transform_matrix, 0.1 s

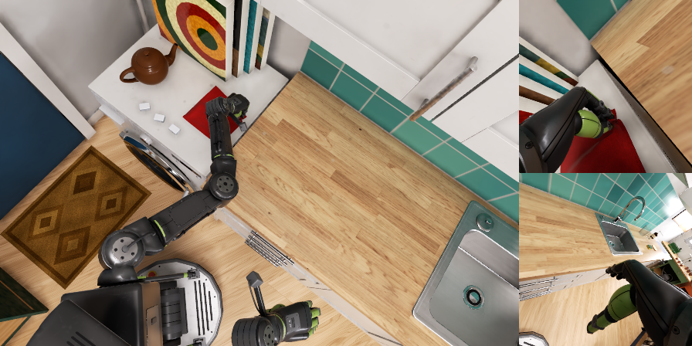R 425 29 1199, 0 0 -100, 100 0 0, 96, tips 15 -12 123, 21 106 124, 4 106 125, -13 107 122, -28 104 102. L 410 728 867, 2 3 -100, -75 -66 -3, 0, tips 14 -38 125, 24 -50 126, 6 -50 126, -10 -40 60, -21 -40 54. Camera 279 129 2083, 14 28 -95, 98 -14 10
right matrix: 0.000 1.000 -0.002 0.425 1.000 0.000 -0.002 0.029 -0.002 -0.002 -1.000 1.199; gripper: 0.096; thumb: 0.015 -0.012 0.123; index: 0.021 0.106 0.124; middle: 0.004 0.106 0.125; ring: -0.013 0.107 0.122; little: -0.028 0.104 0.102
left matrix: 0.658 -0.753 0.015 0.410 -0.753 -0.657 0.028 0.728 -0.012 -0.030 -0.999 0.867; gripper: 0.000; thumb: 0.014 -0.038 0.125; index: 0.024 -0.050 0.126; middle: 0.006 -0.050 0.126; ring: -0.010 -0.040 0.060; little: -0.021 -0.040 0.054

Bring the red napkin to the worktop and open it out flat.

right matrix: 0.000 1.000 -0.002 0.425 1.000 0.000 -0.002 0.030 -0.002 -0.002 -1.000 1.199
left matrix: 0.658 -0.753 0.015 0.409 -0.753 -0.658 0.028 0.727 -0.011 -0.030 -1.000 0.870; thumb: 0.017 -0.060 0.117; index: 0.020 -0.039 0.121; middle: 0.005 -0.040 0.121; ring: -0.010 -0.041 0.057; little: -0.021 -0.040 0.052
